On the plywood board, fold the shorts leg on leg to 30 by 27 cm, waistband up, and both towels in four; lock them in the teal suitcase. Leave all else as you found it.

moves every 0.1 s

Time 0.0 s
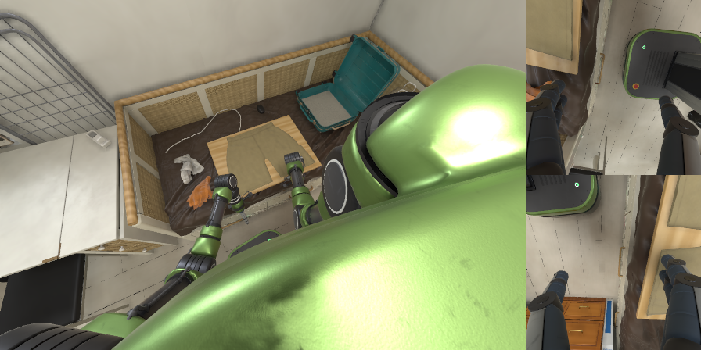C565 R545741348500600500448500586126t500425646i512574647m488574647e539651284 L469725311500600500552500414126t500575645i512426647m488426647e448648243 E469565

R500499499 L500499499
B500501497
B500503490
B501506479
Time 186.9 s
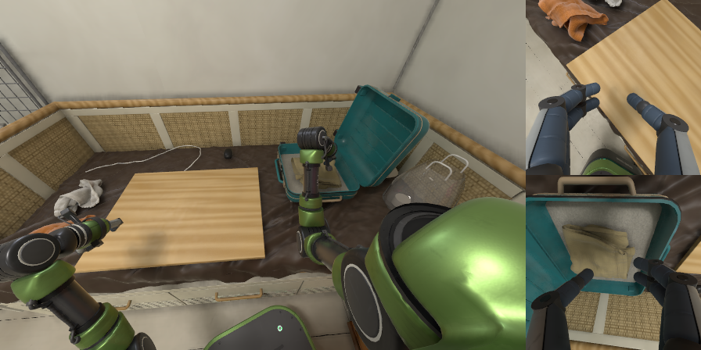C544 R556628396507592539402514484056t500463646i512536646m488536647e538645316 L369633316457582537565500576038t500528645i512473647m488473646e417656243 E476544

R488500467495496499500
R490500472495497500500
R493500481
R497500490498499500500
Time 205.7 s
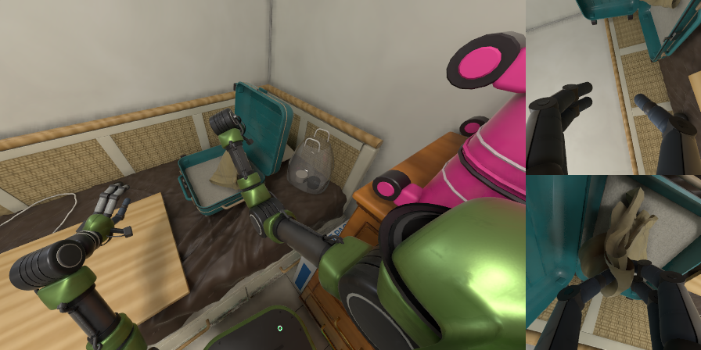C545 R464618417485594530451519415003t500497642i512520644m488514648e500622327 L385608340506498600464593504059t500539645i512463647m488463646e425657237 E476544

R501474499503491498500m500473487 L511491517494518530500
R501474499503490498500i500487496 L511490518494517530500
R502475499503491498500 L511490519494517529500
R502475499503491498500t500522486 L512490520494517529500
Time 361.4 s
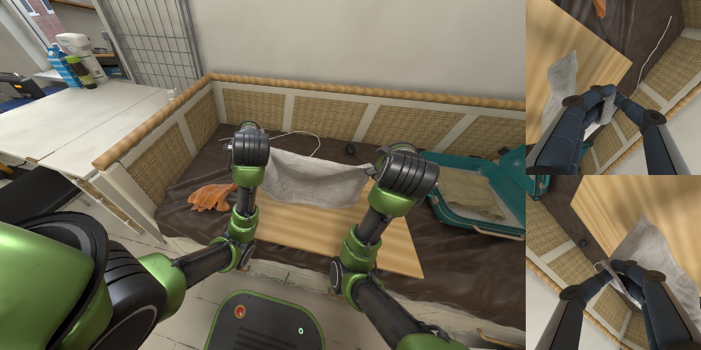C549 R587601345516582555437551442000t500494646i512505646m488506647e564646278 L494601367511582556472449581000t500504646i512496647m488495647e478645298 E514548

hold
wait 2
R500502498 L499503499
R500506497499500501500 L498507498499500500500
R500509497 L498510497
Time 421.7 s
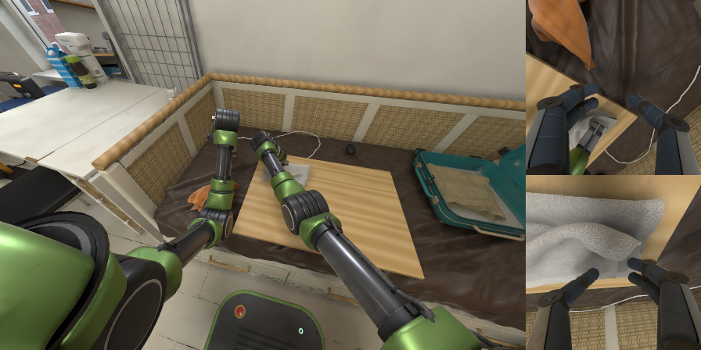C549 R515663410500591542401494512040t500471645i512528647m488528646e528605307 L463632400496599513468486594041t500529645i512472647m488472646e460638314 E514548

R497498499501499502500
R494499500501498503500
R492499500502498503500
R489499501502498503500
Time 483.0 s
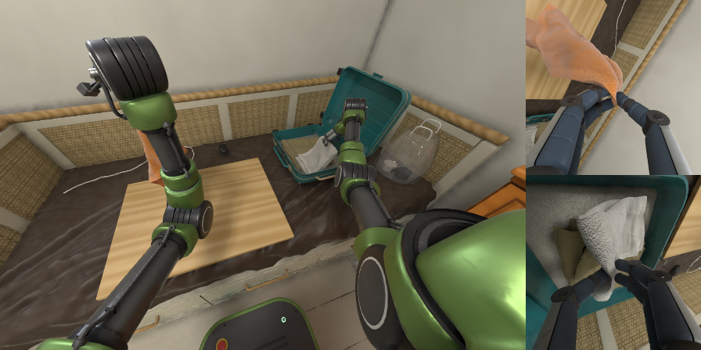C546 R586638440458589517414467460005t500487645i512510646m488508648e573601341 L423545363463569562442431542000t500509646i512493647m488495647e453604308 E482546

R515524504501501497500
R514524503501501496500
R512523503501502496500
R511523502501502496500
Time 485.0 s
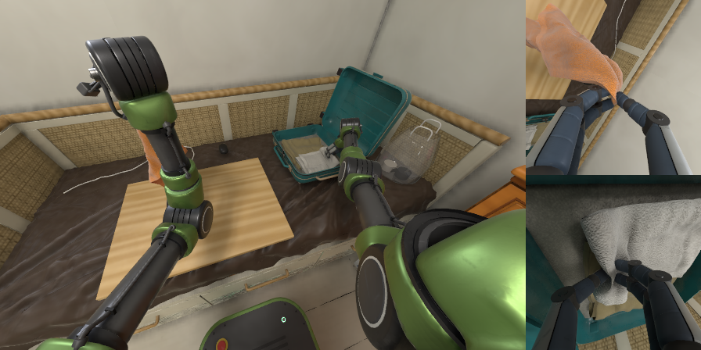C546 R597660443468593520410477463005t500487645i512509646m488508647e575597342 L423545363463569562442431542000t500509646i512493647m488495647e453604308 E482546

hold
R499498497
hold
hold
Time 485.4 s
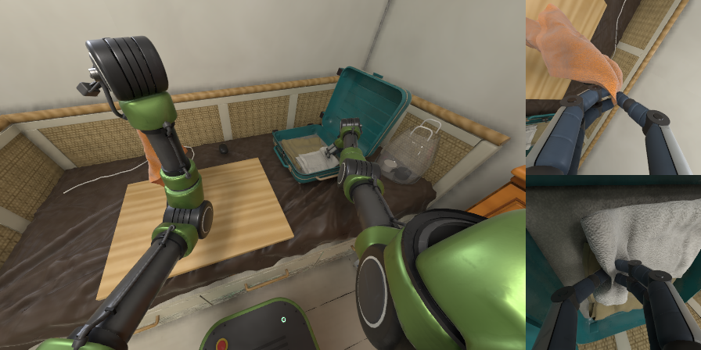C546 R597660443468593520410477463005t500487645i512509646m488508647e575598342 L423545363463569562442431542000t500509646i512493647m488495647e453604308 E482546

hold
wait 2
R503498499500501498500
R506498499501501497500
R509498499502501496500
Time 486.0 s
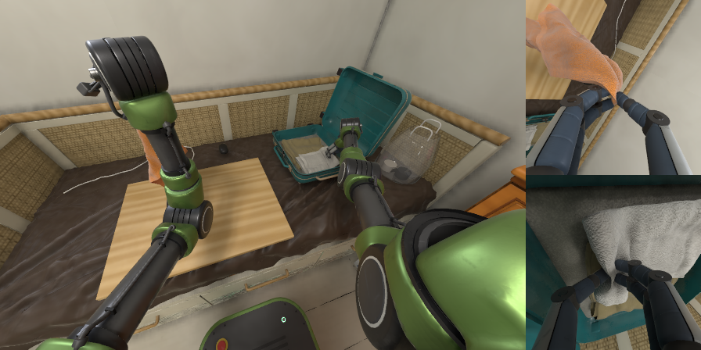C546 R598660443470593520409479463005t500487645i512509646m488508647e575598342 L423545363463569562442431542000t500509646i512493647m488495647e453604308 E482546

R510498498503501496500
hold
hold
hold
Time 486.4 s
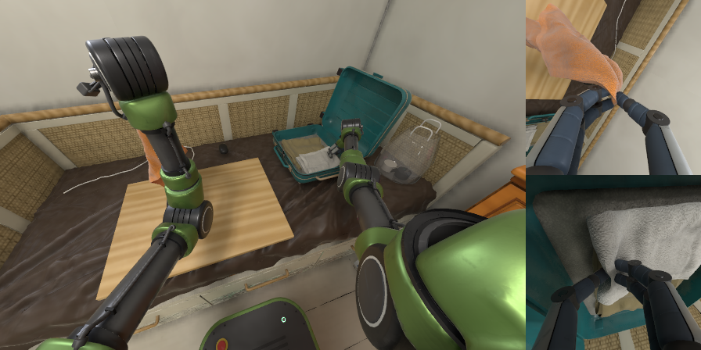C546 R600660443472593522409482463005t500487645i512509646m488508647e575601341 L423545363463569562442431542000t500509646i512493647m488495647e453604308 E482546

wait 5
Rt500527485i500481491m500477488
Rt500514492i500493496m500491494
Rt500495499i500509500m500510499
Rt500486500i500517501m500519499
Rt500484501i500518501m500520500
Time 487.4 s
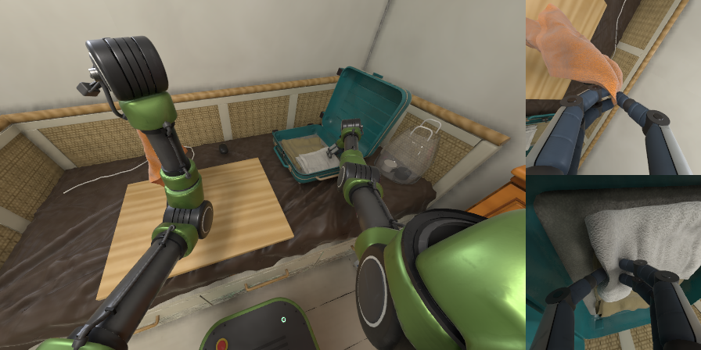C546 R600660443472593523409482464016t500482644i512516646m488515646e575601341 L423545363463569562442431542000t500509646i512493647m488495647e453604308 E482546

Rt500487501
Rt500495500i500505500m500506500
Rt500500501m500501500
R500498498t500502500i500499500
hold
R501497498
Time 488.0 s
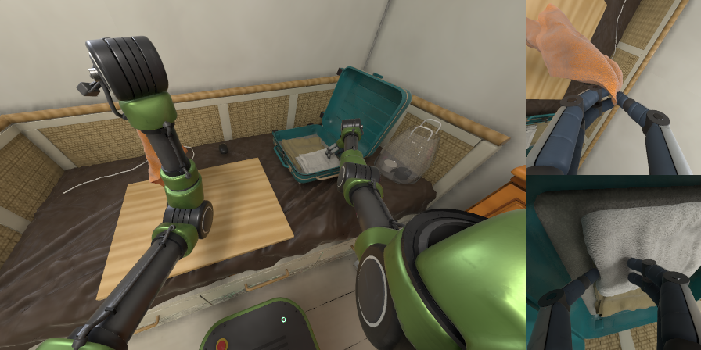C546 R600660443473593523409482464039t500472645i512527646m488528646e575601341 L423545363463569562442431542000t500509646i512493647m488495647e453604308 E482546

R502496498
R503495497
R503494497
R503493496
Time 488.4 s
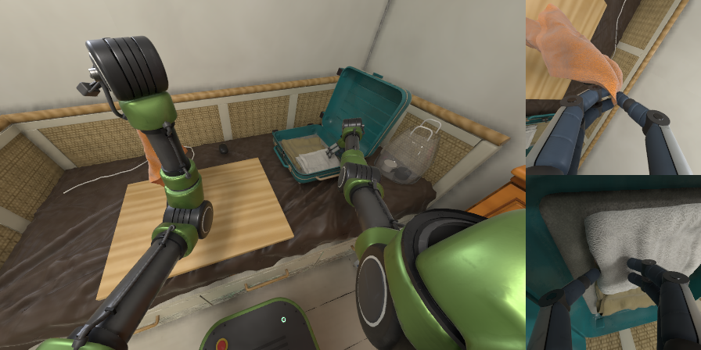C546 R601659443473593523409482464038t500472645i512527646m488528646e575601340 L423545363463569562442431542000t500509646i512493647m488495647e453604308 E482546

R503491496
R502491496
hold
hold
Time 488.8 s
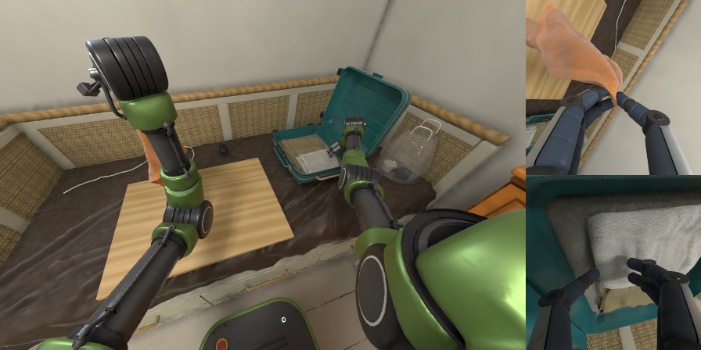C546 R602657442473593523409482464038t500472645i512527646m488528646e576602340 L423545363463569562442431542000t500509646i512493647m488495647e453604309 E482546

hold
R500489496500500499500
R499479494501501498500
R498468492501501497500
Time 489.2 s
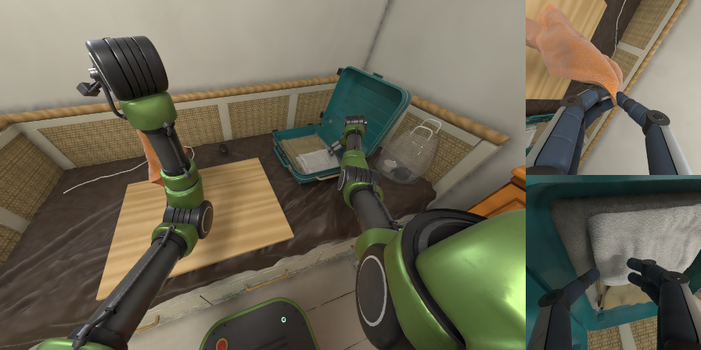C546 R602653441474594523408483464038t500472645i512527646m488528646e575603339 L423545363463569562442431542000t500509646i512493647m488495647e453604308 E482546

R495463490501502496500
R493458489502501497500
R489457487502500497500
R485455486
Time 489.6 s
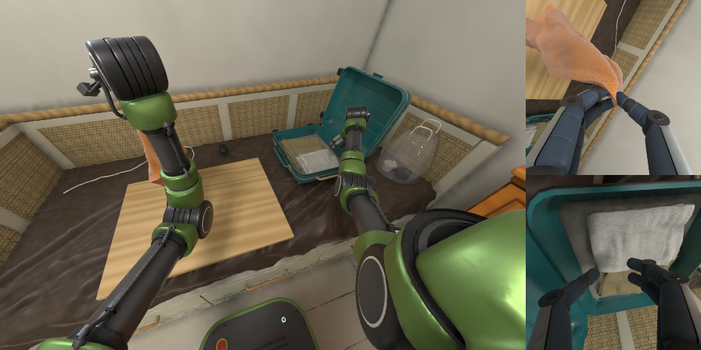C546 R600641438478594525407487465038t500472645i512527646m488528646e574608337 L423545363463569562442431542000t500509646i512493647m488495647e453604308 E482546

R480456485502499498500
R476457484
R472459483502499499500
R469463483502499499500
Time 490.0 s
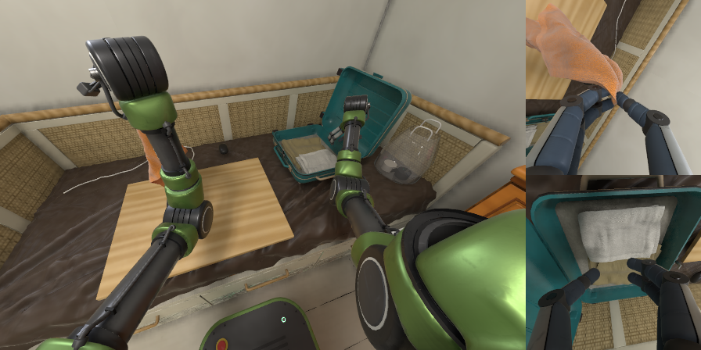C546 R594629434479594527407490464038t500472645i512527646m488528646e570612337 L423545363463569562442431542000t500509646i512493647m488495647e453604309 E482546

R468466484
R470471485501500499500
R472477487501500499500
R481485490
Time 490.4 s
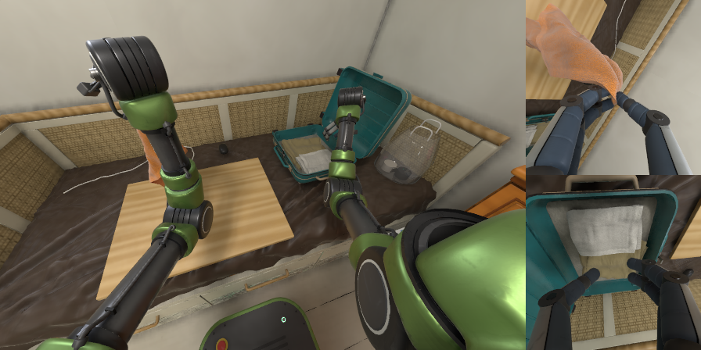C546 R583619429480594529407492463038t500472645i512527646m488528646e566614337 L423545363463569562442431542000t500509646i512493647m488495647e453604309 E482546

hold
R496496497
hold
hold
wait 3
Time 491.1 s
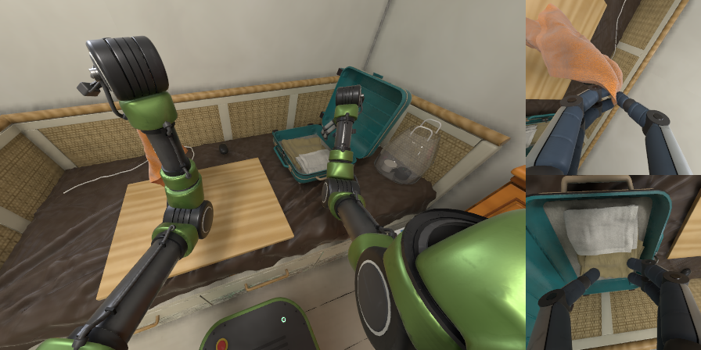C546 R582617428480594529407492463038t500472645i512527646m488528646e564614336 L423545363463569562442431542000t500509646i512493647m488495647e453604309 E482546

R500499500
hold
R500498500
R500498500
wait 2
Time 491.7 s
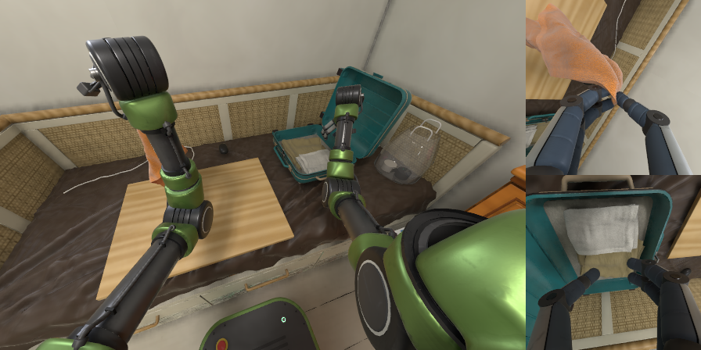C546 R582617429480594529407492463038t500472645i512527646m488528646e564614337 L423545363463569562442431542000t500509646i512493647m488495647e453604309 E482546

hold
R490498493501497500500t500498500i500502500m500501500
R481498486502495500500
R471497480504492500500
R466497476504491500500
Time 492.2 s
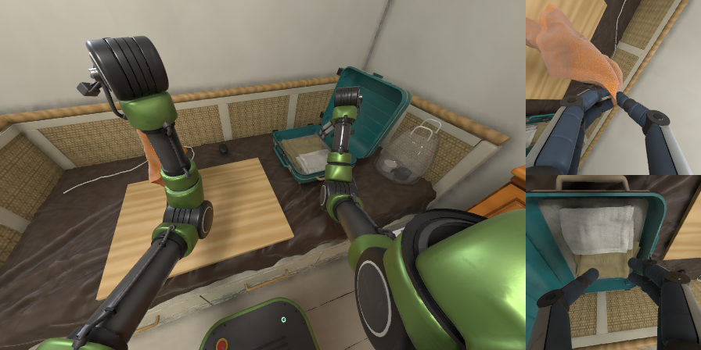C546 R577617426479593530409493459041t500470645i512529646m488528646e562617335 L423545363463569562442431542000t500509646i512493647m488495647e453604308 E482546

R461497474505489501500
R458498472505488501500
R454498470505487501500
R451498468505487501500
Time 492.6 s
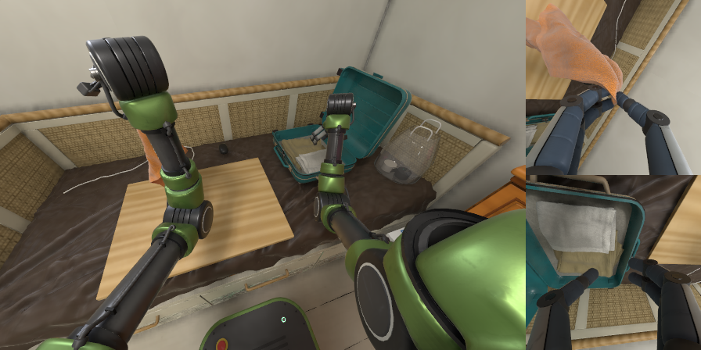C546 R564617418475591532415495448041t500470645i512529646m488528646e557625329 L423545363463569562442431542000t500509646i512493647m488495647e453604309 E482546

R449498467506486501500
R447499466506486502500
R445499465507485502500
R444499464507485502500
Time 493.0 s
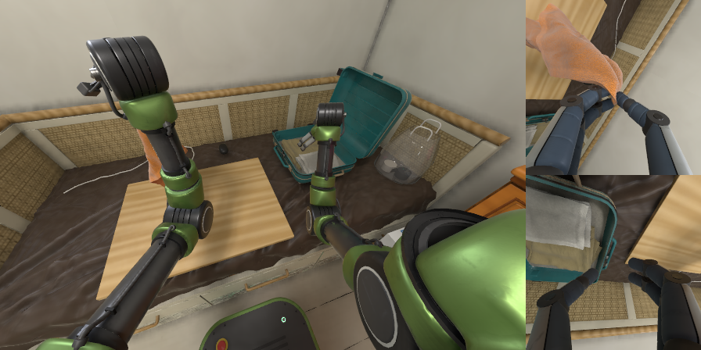C546 R550616409469589534422497437041t500470645i512529646m488528646e551633322 L423545363463569562442431542000t500509646i512493647m488495647e453604309 E482546

R442500463507484503500
R442501464507484504500
R442504464506485506500
R443506465506485506500
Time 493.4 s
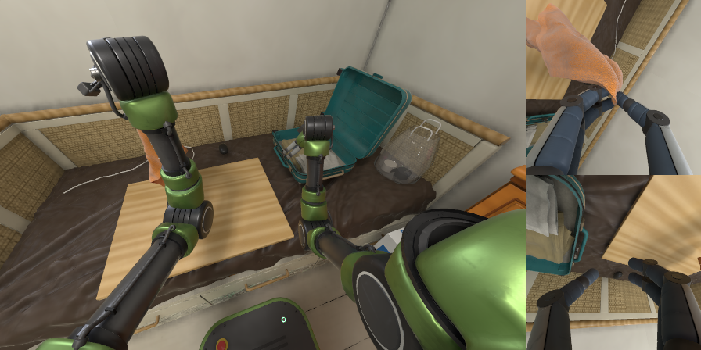C546 R532617397461585535434501425041t500470645i512529646m488528646e545641314 L423545363463569562442431542000t500509646i512493647m488495647e453604309 E482546

R443509465506486507500
R444511466506486507500
R447512468506486507500
R449513469506487506500
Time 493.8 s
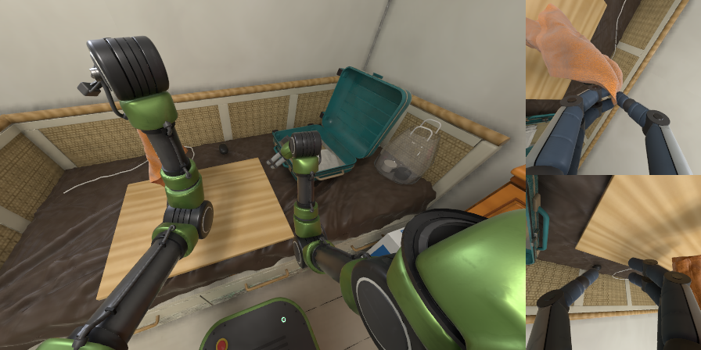C546 R511620385448579533448502414041t500470645i512529646m488528646e541647303 L423545363463569562442431542000t500509646i512493647m488495647e453604309 E482546

R452514471505487506500
R454514472505488505500
R457514475505489505500
R460514476505490505500
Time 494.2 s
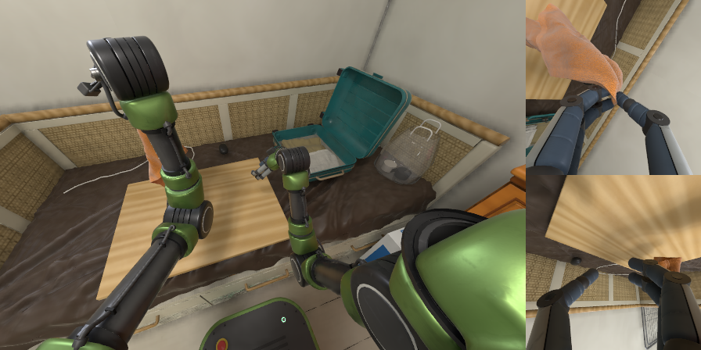C546 R496625377440574530460505408041t500470645i512529646m488528646e539652293 L423545363463569562442431542000t500509646i512493647m488495647e453604309 E482546

R464513479504491505500
R469511482503492504500
R479507487
hold
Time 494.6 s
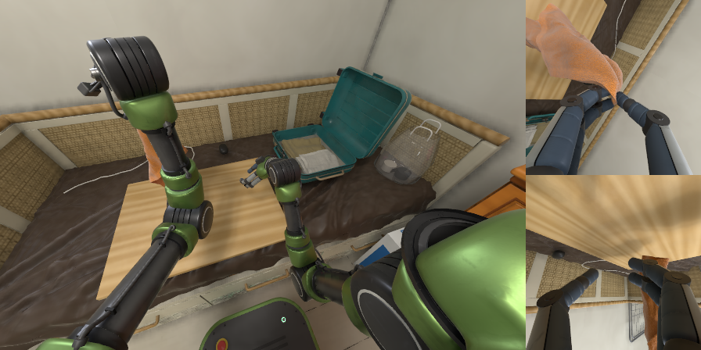C546 R486628372434570527468507405041t500470645i512529646m488528646e539655287 L423545364463569562441431542000t500509646i512493647m488495647e453604309 E482546

R496501497501499501500
hold
hold
R500499499
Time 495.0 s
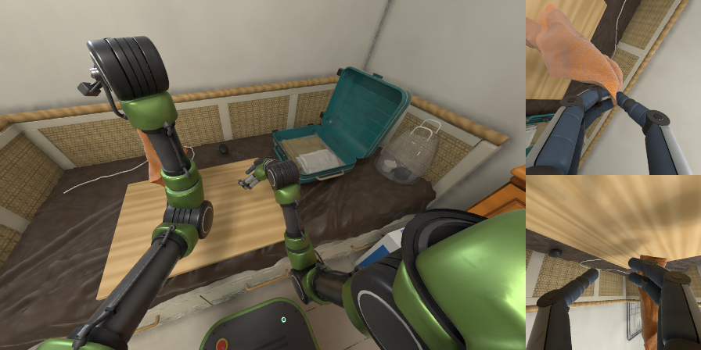C546 R484629371433569527470507405041t500470645i512529646m488528646e539655285 L423545364463569562441431542000t500509646i512493647m488495647e453604309 E482546

R496501499500498500500
R488504498500494499500
R479508497500490499500
R471512497500487498500
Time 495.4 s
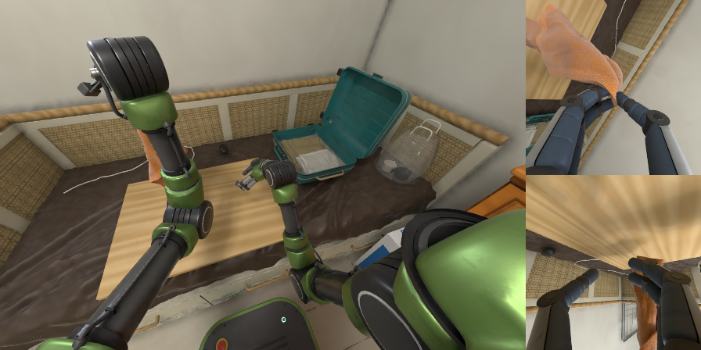C546 R480631370432570523476507403041t500470645i512529646m488528646e538655285 L423545364463569562442431542000t500509646i512493647m488495647e453604309 E482546

R466514496500485499500
R464514496500484499500
R465514496500484499500
R469512496500486499500
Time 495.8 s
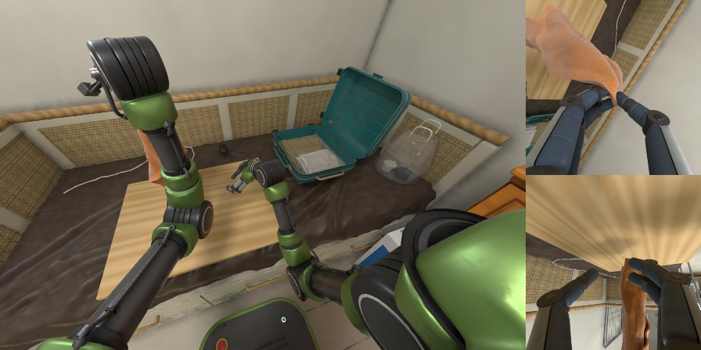C546 R469635369430571510493507401041t500470645i512529646m488528646e536654288 L423545364463569562441431542000t500509646i512493647m488495647e454604309 E482546

R476510497500489499500
hold
hold
hold
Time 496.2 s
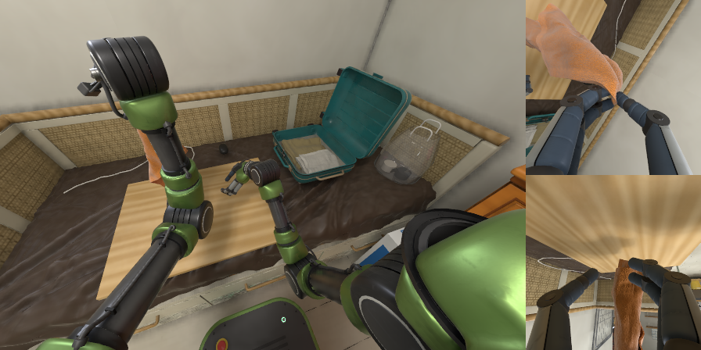C546 R464638368430571505501508400041t500470645i512529646m488528646e535653289 L423545364463569562441431542000t500509646i512493647m488495647e454604309 E482546

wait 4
R500500499
hold
hold
R500489501500498501500
R499477502500497503500
R498463504500495505500
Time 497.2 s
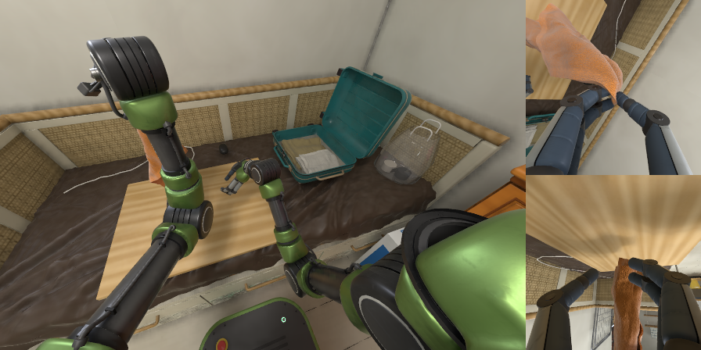C546 R464635369429571504502508400041t500470645i512529646m488528646e534653290 L423545364463569562441431542000t500509646i512493647m488495647e454604309 E482546

R496456504500493506500
R494449504500492507500
R492446504499491507500
R490443504499491508500
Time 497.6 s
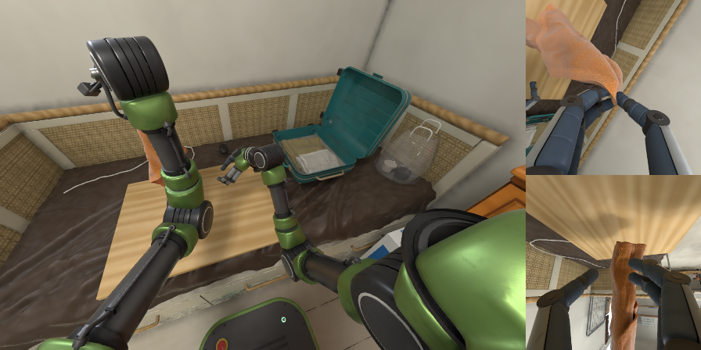C546 R463623370425566499508508401041t500470645i512529646m488528646e531648300 L423545364463569562441431542000t500509646i512493647m488495647e454604309 E482546

R488442504499491508500
R486443504499490508500
R484445503498490508500
R480449501498490508500
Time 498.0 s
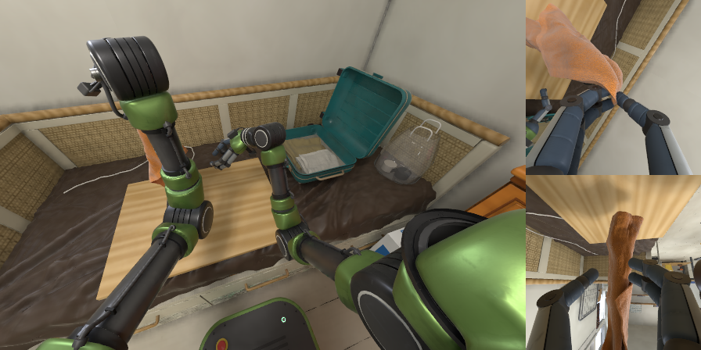C546 R458602371420559488519507402041t500470645i512529646m488528646e527639312 L423545364463569562441431542000t500509646i512493647m488495647e454604309 E482546

R478453500498491508500
R477459499499492508500
R479466499499493507500
R485477499
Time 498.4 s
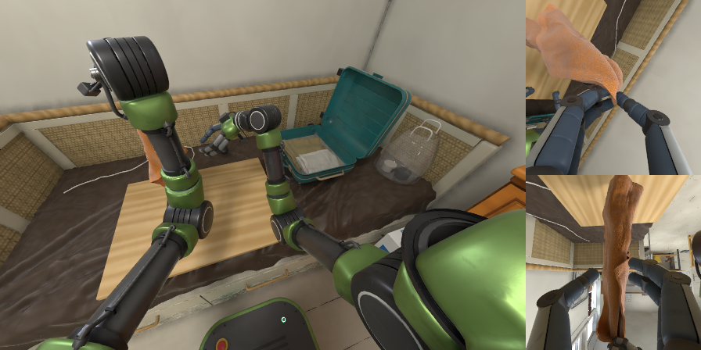C546 R451588371417551479528507404041t500470645i512529646m488528646e523631320 L423545364463569562441431542000t500509646i512493647m488495647e454604309 E482546

hold
R497495498500499501500
hold
R500499499
hold
R498500498
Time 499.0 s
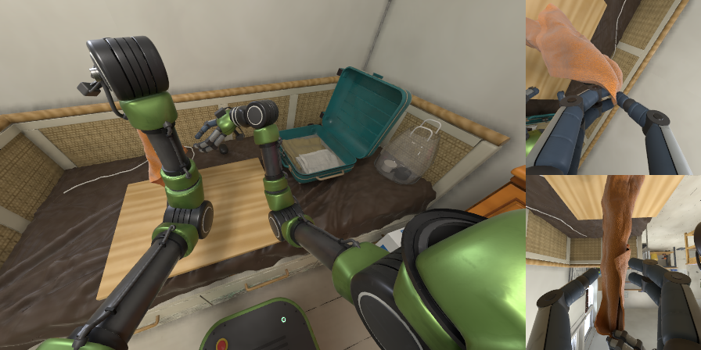C546 R449585371416550477530507405041t500470645i512529646m488528646e522629321 L423545364463569562441431542000t500509646i512493647m488495647e454604309 E482546

R493502495500499500500
R486504492
R481505489
R478506488499498500500
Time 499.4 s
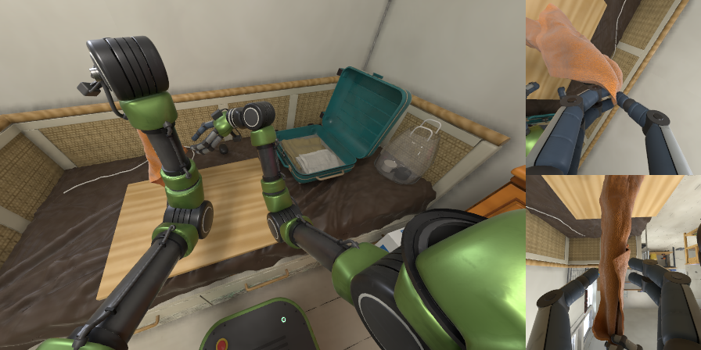C546 R445587369416550476531507405041t500470645i512529646m488528646e520630320 L423545364463569562441431542000t500509646i512493647m488495647e454604309 E482546

R477506487
R477506487500498500500
R480505488
R484504491500499500500
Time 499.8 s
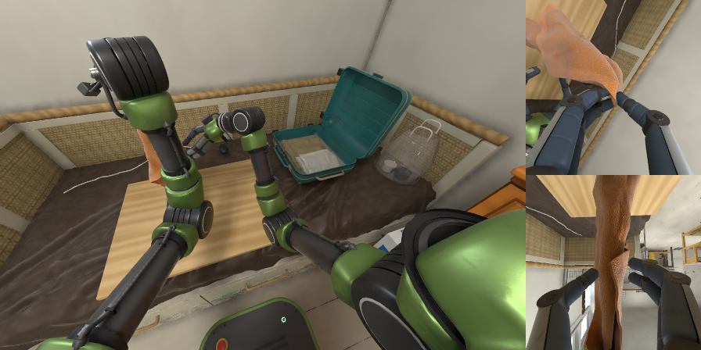C546 R439588366417549475533507406041t500470645i512529646m488528646e517630317 L423545364463569562441431542000t500509646i512493647m488495647e454604309 E482546

hold
R496500497
hold
hold
